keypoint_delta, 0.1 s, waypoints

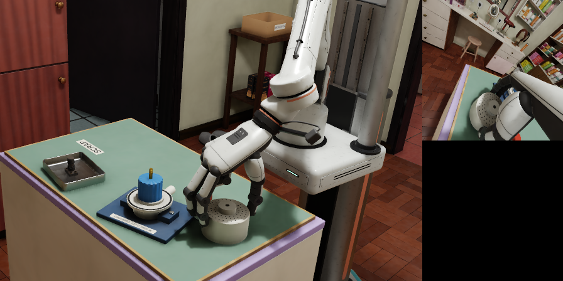R 82 611 982, 0 100 0, -92 0 -38, 91, tips 22 10 177, 34 122 178, 9 123 178, -14 57 87, -30 57 78. Base. Camera 671, 3 42 91, 100 -8 0

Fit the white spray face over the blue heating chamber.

R489434502489500495514500508t501515500i499491500m500491499r499502494l500502495 B500500500
